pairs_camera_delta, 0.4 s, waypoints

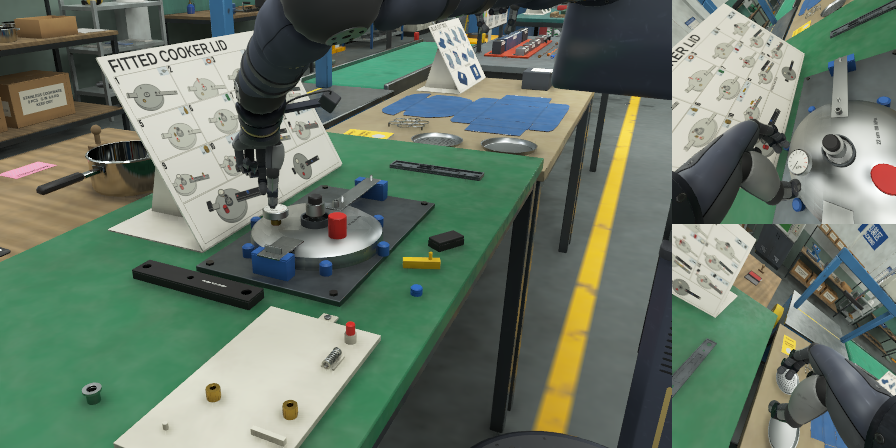R 377 -462 1433, 1 92 40, -82 -23 53, 40, tips 15 19 124, 24 75 125, 6 74 125, -10 40 66, -21 39 60. L -110 -52 1019, 0 92 40, 19 39 -90, 49, tips 16 -15 124, 23 -79 125, 6 -79 125, -10 -40 66, -21 -39 60. Camera 457, -1 -92 -39

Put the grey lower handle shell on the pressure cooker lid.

R: position x=-1 y=+0 z=+0 rotation rx=+0.0 ry=-0.1 rz=-0.1 grip=+1 thumb thumb_x=+0 thumb_y=+0 thumb_z=+0 ring ring_x=+0 ring_y=+0 ring_z=-1 little little_x=+0 little_y=+0 little_z=+0 | L: position x=+0 y=-11 z=-5 rotation rx=+0.0 ry=+0.1 rz=-0.1 grip=+1 thumb thumb_x=+0 thumb_y=+1 thumb_z=+1 index index_x=+0 index_y=+0 index_z=+0 middle middle_x=+0 middle_y=-1 middle_z=+0 ring ring_x=+0 ring_y=+0 ring_z=+0 little little_x=+0 little_y=+0 little_z=+0
